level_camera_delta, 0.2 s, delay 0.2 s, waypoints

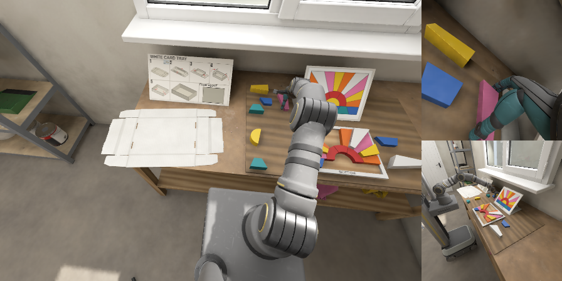R 377 668 634, 0 100 0, 38 0 92, 81, tips 12 -11 103, 18 89 104, 4 89 105. Base. Camera 692, 0 86 51, 100 0 0

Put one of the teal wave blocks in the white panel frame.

R493500483500501500500t500500500i500500501m500500500 B500500500
